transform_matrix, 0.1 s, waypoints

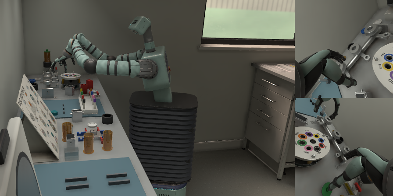R 703 -180 144, 0 0 -100, 77 64 0, 81, tips 13 -10 103, 18 89 104, 3 90 105. L 684 53 149, -2 0 -100, -97 -24 2, 63, tips 13 -2 105, 20 -77 105, 6 -77 105. Base. Camera -25 2100 713, 6 -95 -32, -99 -8 6
right matrix: -0.641 0.768 0.001 0.703 0.768 0.641 0.002 -0.180 0.001 0.002 -1.000 0.144; gripper: 0.081; thumb: 0.013 -0.010 0.103; index: 0.018 0.089 0.104; middle: 0.003 0.090 0.105
left matrix: 0.242 -0.970 -0.018 0.684 -0.970 -0.242 0.001 0.053 -0.005 0.017 -1.000 0.149; gripper: 0.063; thumb: 0.013 -0.002 0.105; index: 0.020 -0.077 0.105; middle: 0.006 -0.077 0.105
base: 0.000 0.000 0.000

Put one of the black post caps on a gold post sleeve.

right matrix: -0.633 0.774 -0.004 0.704 0.774 0.633 0.003 -0.180 0.004 -0.001 -1.000 0.144
left matrix: 0.211 -0.977 -0.025 0.686 -0.978 -0.211 0.002 0.130 -0.007 0.024 -1.000 0.131; gripper: 0.062; index: 0.021 -0.077 0.105
base: 0.000 -0.001 0.000
